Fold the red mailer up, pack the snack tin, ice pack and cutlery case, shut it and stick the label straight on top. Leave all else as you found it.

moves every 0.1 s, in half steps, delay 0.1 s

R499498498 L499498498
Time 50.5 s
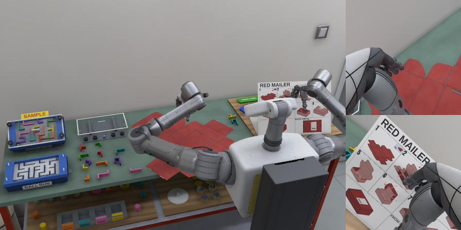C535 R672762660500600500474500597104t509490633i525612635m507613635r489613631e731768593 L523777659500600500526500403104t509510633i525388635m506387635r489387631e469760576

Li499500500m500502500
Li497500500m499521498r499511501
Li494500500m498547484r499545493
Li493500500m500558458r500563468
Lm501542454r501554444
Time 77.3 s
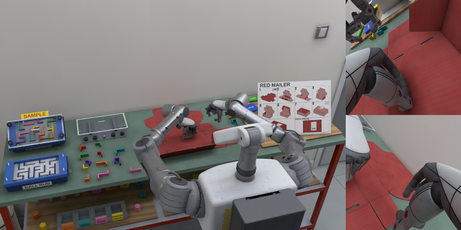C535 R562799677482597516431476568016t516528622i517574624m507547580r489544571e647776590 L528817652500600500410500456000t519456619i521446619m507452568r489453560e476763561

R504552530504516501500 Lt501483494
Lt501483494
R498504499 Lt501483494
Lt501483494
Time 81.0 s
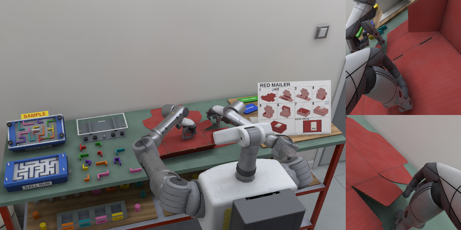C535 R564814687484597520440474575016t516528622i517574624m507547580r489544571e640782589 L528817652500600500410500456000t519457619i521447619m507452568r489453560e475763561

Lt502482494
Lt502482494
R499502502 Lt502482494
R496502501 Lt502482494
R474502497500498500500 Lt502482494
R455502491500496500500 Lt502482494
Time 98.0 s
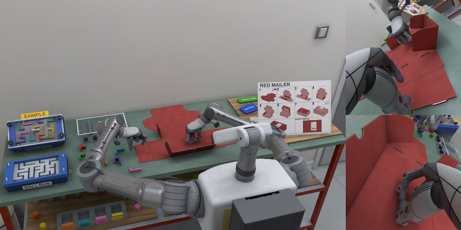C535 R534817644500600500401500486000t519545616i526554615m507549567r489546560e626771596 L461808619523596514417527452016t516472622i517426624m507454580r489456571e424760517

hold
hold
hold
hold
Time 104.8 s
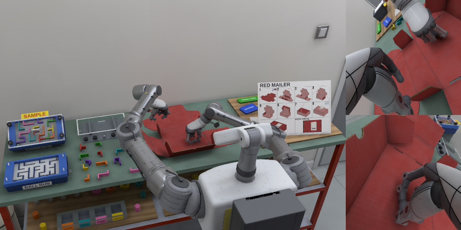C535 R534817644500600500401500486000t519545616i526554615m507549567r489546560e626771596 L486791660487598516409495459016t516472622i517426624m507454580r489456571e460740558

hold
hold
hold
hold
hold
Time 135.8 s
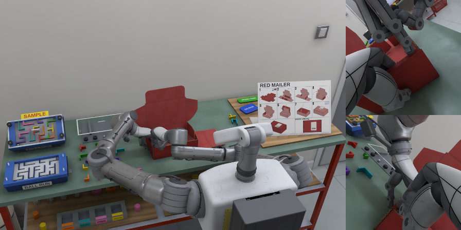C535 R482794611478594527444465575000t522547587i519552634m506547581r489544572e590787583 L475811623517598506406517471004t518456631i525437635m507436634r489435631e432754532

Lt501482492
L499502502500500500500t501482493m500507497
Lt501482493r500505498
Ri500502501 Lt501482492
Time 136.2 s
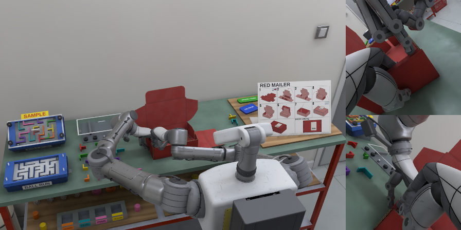C535 R482794611478594527444465575000t522547587i519552634m506547581r489544572e590787583 L475811624516598506406517471004t518456631i525437635m507436634r489435631e432754532

Lt501482492
L499502502t501482492
Ri500502500 Lt501482492m499508496
Ri500501500 Lt500482492
Lt500482492
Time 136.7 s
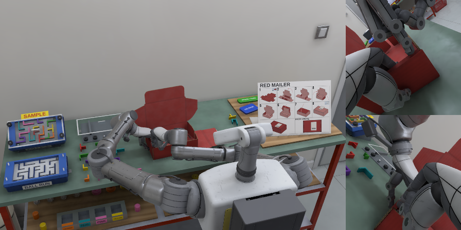C535 R482794610478594527443465575000t522547587i518553635m506547581r489544572e590787583 L475811623516598506406517471004t518456631i525437635m507436634r489435631e432754532

Ri499503501 Lt500487496i498512496m500505498r500504499
Lt500496499i499503499m500502499r500501500
Lt500501500i500499500m500499500r500499500
Ri500501500
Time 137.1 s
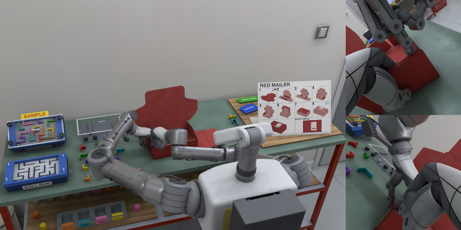C535 R482794610478594527443465575000t522547587i518553635m506547581r489544572e590787583 L475811623516598506406517471005t518456631i525436635m507435634r489435632e432754532

R500534506497500495500 Lt500501500m500499500r500499499
Ri500502500 Li500499500r500499500
Ri499504501 Lt500503500i500497500m500497500r500497500
R503534503i499505501 Lt498510501i500491499m500493500r500491500
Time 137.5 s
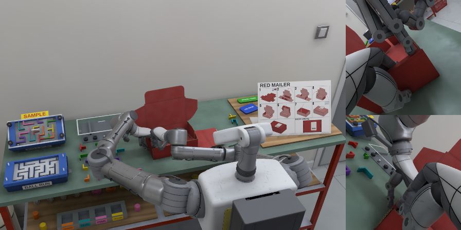C535 R482794610478594527443465574000t522547587i519551634m506547581r489544572e590787583 L475811624517598506406517471008t517458631i525434635m507434634r489434631e432754532

Ri499506501 Lt497518502i500489500m500489501r500490500
Lt497518502i500488500m500488501r500489500
Ri499506501 L500500500r500492500
hold
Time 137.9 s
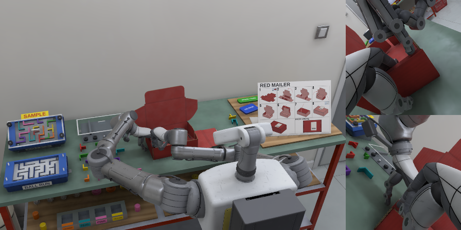C535 R482794610478594527443465574000t522547587i518552635m506547581r489544572e591787583 L475811624517598506406517471035t515474633i525423635m507423635r489423631e432754532

Ri499507502 Lt500502501
hold
hold
Ri499506501
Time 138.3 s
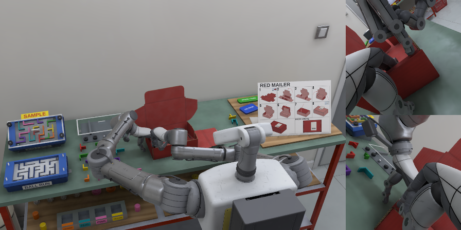C535 R482794610478594527443465574000t522547587i518553635m506547581r489544572e591787583 L475811623517598506406517471044t514479634i525419635m507419635r489418631e432754532

L501496502
Ri499506501 L502476499497500503500
R502528507i499507502 L503454497496498507500
R502502507 L502440499497498510500
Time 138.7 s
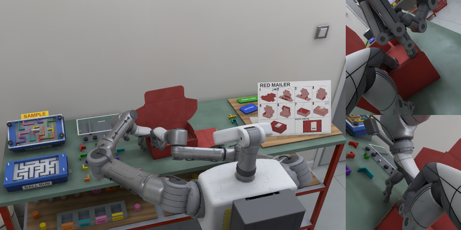C535 R482794610478594527443465574000t522547587i518553635m506547581r489544572e591787583 L475809623516599505406516471044t514479634i525419635m507419635r489418631e432753532

R506474508497500495500 L504434501497500510500
R518448509499496498500i499504500 L508430500495498509500e502454507
R543436510500490500500i501496499e542460535 L515430498498492508500e501454504
R576452518500480500500i501494498e584468541 L530446498499482504500e498466499
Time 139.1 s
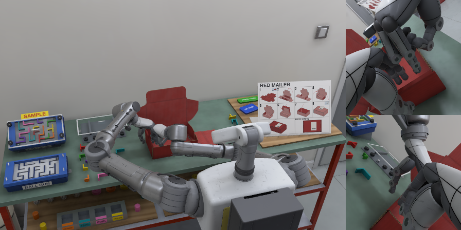C535 R483790612480595526441467574000t522548587i517559636m506547581r489544572e591784585 L475795624509600502405509469044t514479634i525419635m507419635r489418631e431744532

R599472531500474500500i501496499e615486533 L535466502499478502500
R607484539498470499500e626492524 L522484504500486500500
R604488543498468499500e629486516
R601492546499466498500e626474511
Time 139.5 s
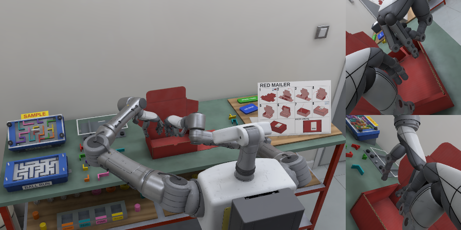C535 R502782618476594522429467562000t522548587i519551634m506547580r489544572e613779592 L481787624506600503410507457044t514479634i525419635m507419635r489418631e430738531

R600492550497464497500
R601494552497462497500
R601494554497462497500 L505498497
R598494556497462495500
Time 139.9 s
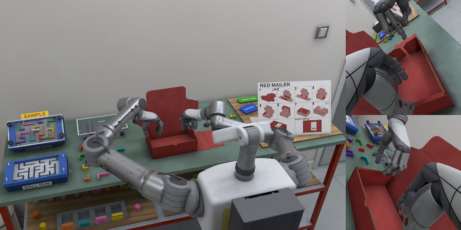C535 R523781629473595514414470542000t522548587i519552635m506547580r489544572e639772594 L480787624507600503410507457044t514479634i525419635m507419635r489418631e430738531

R587494552497466497500
R552494530498480499500
hold
hold
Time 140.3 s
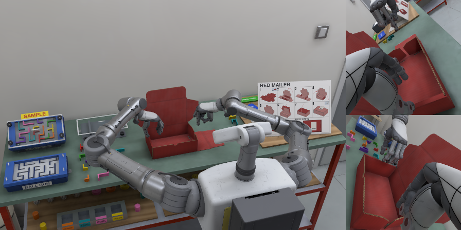C535 R540780638472596506406472521000t522548587i519552635m506547580r489544572e653762593 L481787624507600503410507457044t514479634i525419635m507419635r489418631e430738531

hold
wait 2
L501498498
L501496498
hold
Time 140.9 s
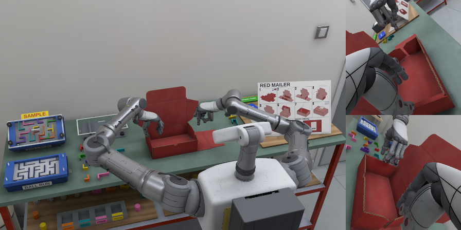C535 R540780638473596506406472521000t522548587i519552635m506547580r489544572e653761593 L481787624507600503410507457044t514479634i525419635m507419635r489418631e430738531

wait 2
Rt500501503i499504501
Rt498499518i497520504
Rt493481541i497539504
Rt488451543i498551500
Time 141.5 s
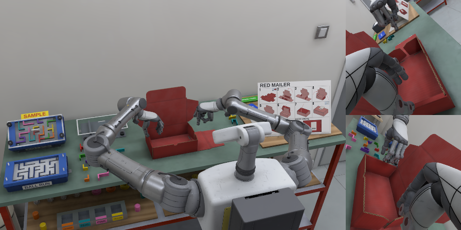C535 R540780638473596506406472521000t522548592i518556636m506547580r489544572e653761593 L481787624507600503410507457044t514479634i525419635m507419635r489418631e430738531

Rt489445527i500537498
hold
Rt498485498i500514496
Rt499495499i500510497
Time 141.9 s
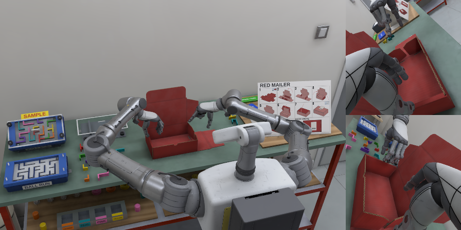C535 R540780638473596506406472521063t509495634i516602637m506547580r489544572e653761593 L481787624507600503410507457044t514479634i525419635m507419635r489418631e430738531

Rt500499500i500506498
R510502503500498500500t501505500i500500499
R522506511500494500500t502509501i500496500
R529508515500492500500t502511500i500494499
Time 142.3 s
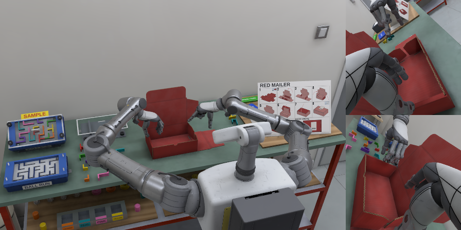C535 R541780639473596506406472521068t509492634i517605636m506547580r489544572e654761593 L480787624507600503410507457044t514479634i525419635m507419635r489418631e430738531

R531508515500490500500t502510500i500496499
R532508513501490498500t502510497i500497498 L524502503499498504500
R530510513501492498500t502510494i499496499 L561510513498498508500
R532510513500492500500t503510491i500493496 L574526519497498510500
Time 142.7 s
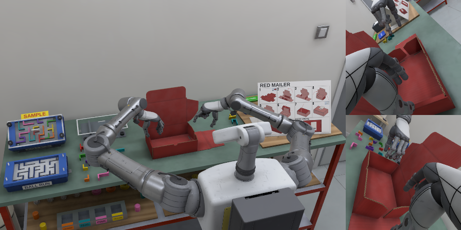C535 R547782642473596504405473514050t511506634i517598636m506547580r489544572e656761592 L482787625506600502410506457044t514479634i525419635m507419635r489418631e430738532

R533510516498492499500t503510491i500491493 L564548516496498507500e534512541
R529508515498492499500t502510494i500490490 L543568510499498504500
R527508514501492498500t502509497i500491491 L518580503
R527508514501492498500i500490495 L505576497
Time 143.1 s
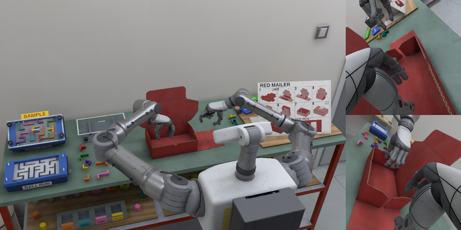C535 R554785646473596502404473508031t515520623i516587629m506547580r489544572e658761591 L496797629500600500410500455044t514479634i525419635m507419635r489418631e437740540

R528508512500490500500i501490498 L503562497500500500500
R530508513500490500500i500496500 L501546498
R532510513501492498500t500502500i500496500 L501532498
R530512513501492498500t498494502i500497499 L501518496
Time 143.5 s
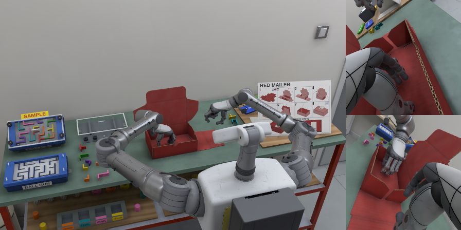C535 R560787649473596500404473501020t515525622i517576624m506547580r489544572e658762591 L496812629500600499411500455044t514479634i525419635m507419635r489418631e439749540

R525516514500492500500t500505498i502488496m500500497r500500497 Lm500499500
R523520515500494500500t500503500i500499500m500499500r500500499
R521524512501494498500t501508498i501497499m500500499
R516526509t500501500i499505502m500500502r500500501 L499514496i500499501
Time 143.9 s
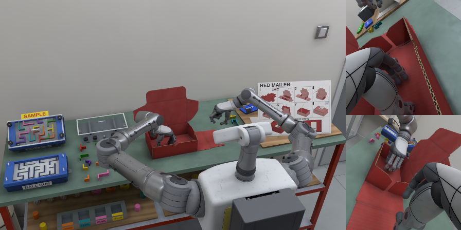C535 R566791652473596499404473496014t516527622i518569622m507547579r489544570e658763590 L497813629500600500411500455045t514480634i525419635m507420635r489418631e439749541

R511528505499496498500r500500501 Lt500499500
R507532504 Lm500498501
R501534502 Lm500499501
R502534501
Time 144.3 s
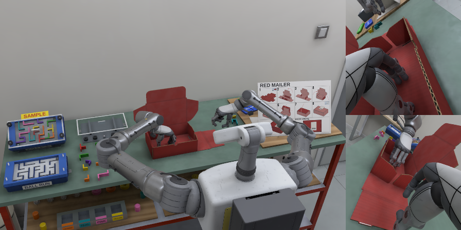C535 R569797654474597498404474493015t516528622i518573624m507547580r489543571e657765590 L497813629500600500411500455045t513481634i525420635m507419635r489418631e439749541

R501532498 Lt500498500i500498500
R499532498
R498534499e492512500 Li500497500
R498526499e494506500
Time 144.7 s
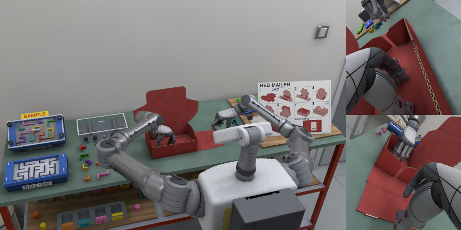C535 R569805654474597498404474493016t516528622i517574624m507547580r489543571e656769589 L497813629500600500411500455045t513481634i525420635m507419635r489418631e439749541

Lt500497500
hold
hold
hold
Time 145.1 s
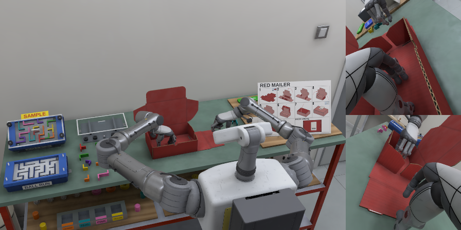C535 R569808654474597498404474493016t516528622i517574624m507547580r489543571e656770589 L497813629500600500411500455046t513480634i525419635m507419635r489418631e439749541

hold
Lm500501500
Lt501497500
R498498499
Li500497501
Lt501496500
hold
R500502500
R499514498
R497528497
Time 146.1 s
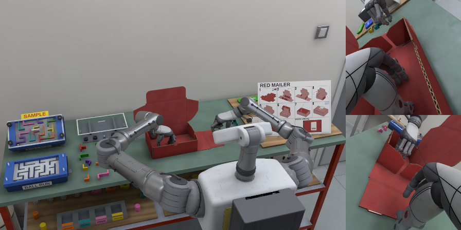C535 R569808654474597498404474493016t516528622i517574624m507547580r489543571e656770589 L496813629500600500411500455045t514480634i525419636m507419635r489418631e439749541

R497532497 Lm500499500
R499528498 Lt501496499
R498516499
R496504499
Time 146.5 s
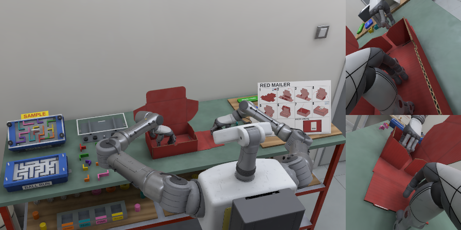C535 R569815654474597498404474493016t516528622i517574624m507547580r489543571e655773588 L496813629500600500411500455045t514480634i525419636m507419635r489418631e439749541

R485502496t500499501 Lt500498500
R476502491 Lt500499500i501497500
R481502493
Lt500500501
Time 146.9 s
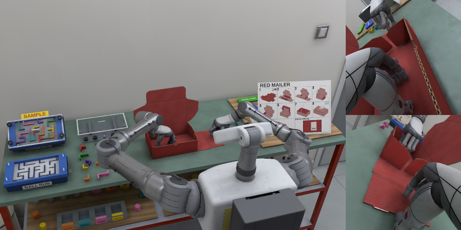C535 R567815653475597498403475493020t515524622i517574624m507547580r489543571e654773589 L497813629501600500411501455043t514478634i524419635m507419635r489418631e439750540

R491498495500500500500t501507501
R489490495501500498500t501508500 Li501496501
R487478496500500494500t502509500
R485468496501500490500t502512498 Lt500501500
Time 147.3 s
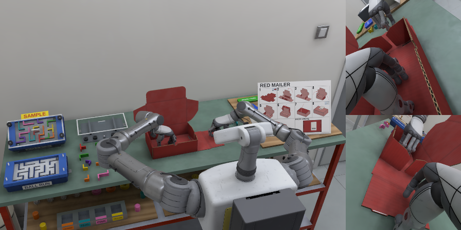C535 R566814653476597498403476493023t515521624i517574624m507547580r489543571e653773589 L497813629500600500411500455043t514478634i525419635m507419635r489418631e439749541

R478460491502500486500t502513498
R468458489503500484500t503515497
R458460488501500484500t503516496 Lm500499501
R452464486500500485500t503517496 Li501494501
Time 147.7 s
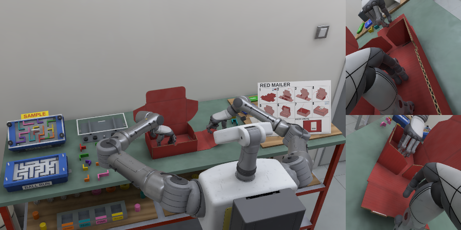C535 R563807652486599500401486492023t515520624i517574624m507547580r489543571e651766592 L497813629500600500411500455044t514480634i525421635m507419635r489418631e439749540

R447472482501500490500t503518496
R456480485t504519496e471484513 Li500493501
R499484498499500504500t503519496e501490502 Li500492501
R545492511497500510500t502513498e532500491 Lt501497500
